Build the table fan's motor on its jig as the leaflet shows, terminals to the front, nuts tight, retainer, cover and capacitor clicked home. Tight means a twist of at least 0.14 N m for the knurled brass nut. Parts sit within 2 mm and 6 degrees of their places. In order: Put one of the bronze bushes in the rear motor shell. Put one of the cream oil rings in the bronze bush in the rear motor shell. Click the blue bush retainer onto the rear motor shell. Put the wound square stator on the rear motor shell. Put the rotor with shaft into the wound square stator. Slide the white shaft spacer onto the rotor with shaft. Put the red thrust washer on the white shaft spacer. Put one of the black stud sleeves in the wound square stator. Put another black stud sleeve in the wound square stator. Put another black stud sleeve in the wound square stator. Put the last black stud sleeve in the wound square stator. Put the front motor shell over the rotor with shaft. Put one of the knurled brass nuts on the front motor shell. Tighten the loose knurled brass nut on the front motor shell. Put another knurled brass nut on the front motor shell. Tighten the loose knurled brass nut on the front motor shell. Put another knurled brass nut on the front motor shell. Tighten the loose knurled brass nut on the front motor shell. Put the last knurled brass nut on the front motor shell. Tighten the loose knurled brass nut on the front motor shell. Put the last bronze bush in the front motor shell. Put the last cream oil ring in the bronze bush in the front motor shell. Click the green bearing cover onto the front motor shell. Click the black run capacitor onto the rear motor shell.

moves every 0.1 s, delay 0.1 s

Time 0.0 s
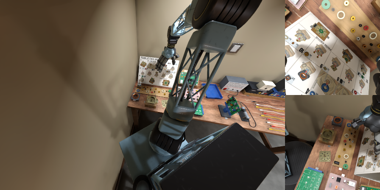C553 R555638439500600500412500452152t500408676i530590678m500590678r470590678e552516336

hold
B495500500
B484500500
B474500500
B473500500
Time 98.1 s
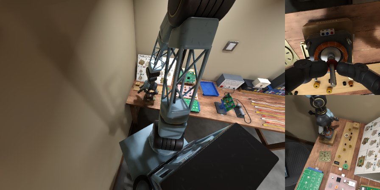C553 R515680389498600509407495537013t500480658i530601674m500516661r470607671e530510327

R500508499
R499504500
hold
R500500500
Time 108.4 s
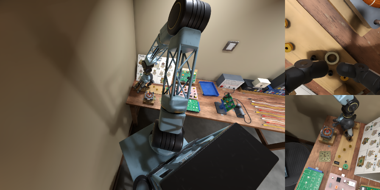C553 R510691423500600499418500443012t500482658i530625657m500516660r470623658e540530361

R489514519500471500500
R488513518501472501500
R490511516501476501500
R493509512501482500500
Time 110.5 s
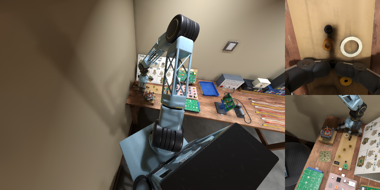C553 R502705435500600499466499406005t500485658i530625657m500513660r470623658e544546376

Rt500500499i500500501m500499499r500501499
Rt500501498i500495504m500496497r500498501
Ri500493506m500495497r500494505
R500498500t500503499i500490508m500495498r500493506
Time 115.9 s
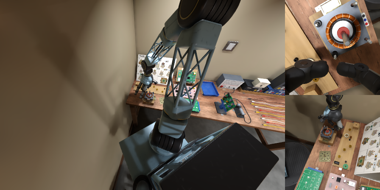C553 R510675403500600500432500426012t500482658i530624657m500517660r470624657e543516339

R511500548500504500500
R511508548500504500500
R511515544501504500500
R508529532
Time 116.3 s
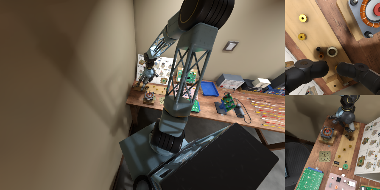C553 R514674422500600499428499430012t500482658i530624657m500517660r470625657e547522349

R504541518
R501545507
R500543501
R499535498
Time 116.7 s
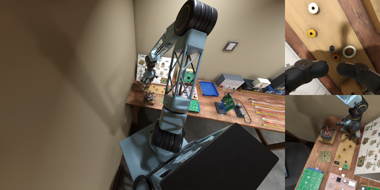C553 R517689432500600499427499432012t500482658i530625657m500517660r470625657e548533362

R500525499
R500513500
R500504499500500500500
hold
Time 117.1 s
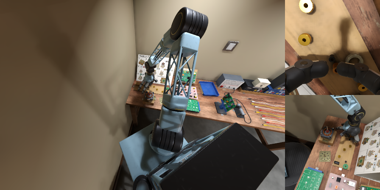C553 R517700432500600500427500432012t500482658i530625657m500517660r470625657e547539369

R500499500
R500501500
R500506500
R500511499
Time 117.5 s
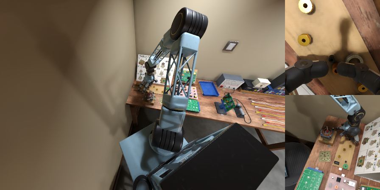C553 R517700432500600500427500432012t500482658i530625657m500517660r470625657e547539369

R500512500
R499510500
hold
hold
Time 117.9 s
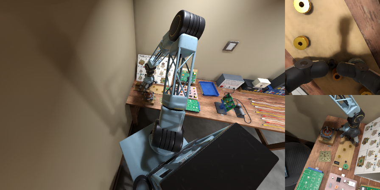C553 R517705432500600500427499432012t500482658i530625657m500517660r470625657e546541372

hold
hold
Rt500502500m500498500
Rt500505500m500495500
hold
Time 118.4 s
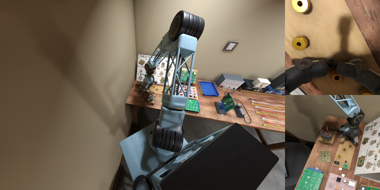C553 R516705432500600500427500432011t500482658i530625657m500516660r470625657e546542372

Rt500504500m500495500
Rt500499500m500499500
Rt500501499i500498502m500497498r500498502
R500498500t500502498i500495505m500495497r500494505
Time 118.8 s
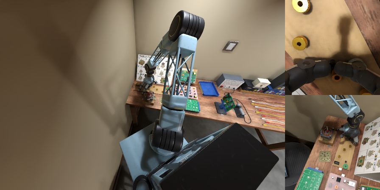C553 R516705432500600500427500432004t500485659i530625657m500513661r470625657e546542372

R500482500t500503498i500493506m500495497r500493506
R500463499i500492506r500493506
R500449499i500492506r500492506
R500445499i500492506r500492506
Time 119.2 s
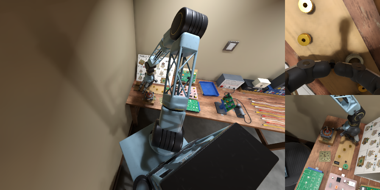C553 R516698431500600500427500432004t500485658i530618663m500512660r470618663e547537367

R500445497i500492505
R501447491i500492505r500494504
R503458475i500492505
R505471459i500492504
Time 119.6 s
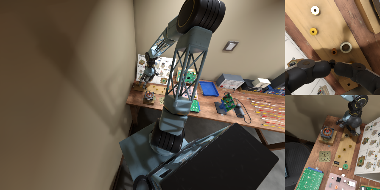C553 R517675430500600500427500432004t500485658i530608669m500512660r470610669e548525353

R505482448r500497501
R505489445
R506492444r500497502
R507492443r500495503
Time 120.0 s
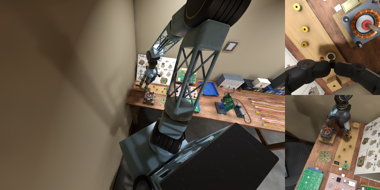C553 R519666410500600501427500432004t500485658i530600673m500512660r470605671e545514334

R506493443
R505499446r500498501
R504515458r500499500
R503531473
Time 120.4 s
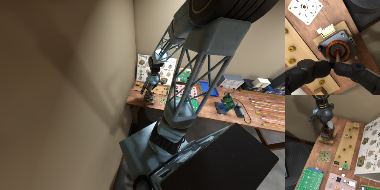C553 R521663387500600501427500432004t500485658i530600673m500512660r470601674e540506314

R502535487
R500528496e512510528
R499515499
R500506500
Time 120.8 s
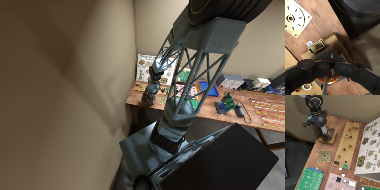C553 R522676379500600500427500432004t500485658i530600673m500512660r470601673e542508321

hold
hold
hold
hold
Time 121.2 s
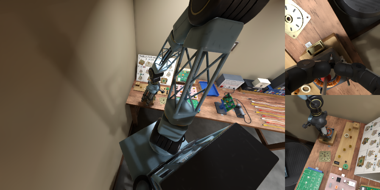C553 R522677379500600500427500432004t500485658i530600673m500512660r470601673e543509323

R500500500
R500502501
R500504501
R500505500
R500505499
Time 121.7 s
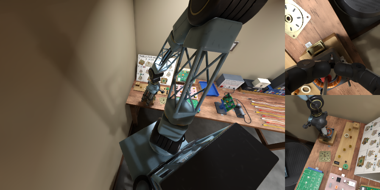C553 R522678379500600500427500432004t500485658i530600673m500512660r470601673e543510324

R500505500
R500505500
R500505500
R500505500
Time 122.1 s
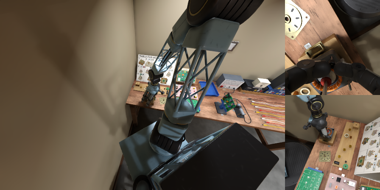C553 R522680379500600500427500432004t500485658i530600673m500512660r470601673e544511326

R500505500
R500505500
R500505500
R500505500
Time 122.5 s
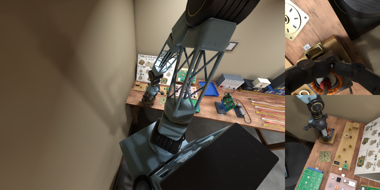C553 R522683379500600500427500432004t500485658i530600673m500512660r470601673e544512329

R500505500
R500504500
hold
hold
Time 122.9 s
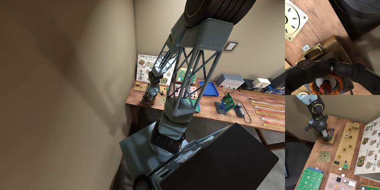C553 R522684379500600500427499432004t500485658i530600673m500512660r470601673e544513331

hold
Rt500502499m500498499
Rt500501500m500499500
Rt500499500m500501500
hold
Rt500498500m500502500
